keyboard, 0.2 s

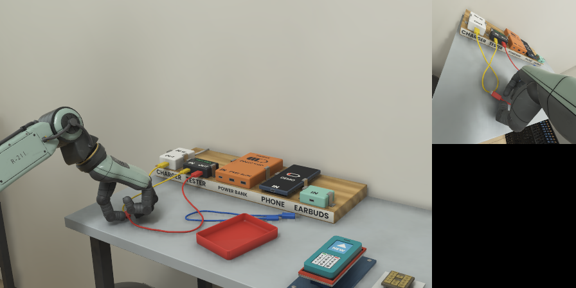R -202 541 1108, 0 100 0, 94 0 34, 6, tips 22 38 128, 24 75 131, 8 52 90, -13 48 79. Base. Camera 543, -1 32 95, 100 3 0

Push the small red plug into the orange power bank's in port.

> f2 w1
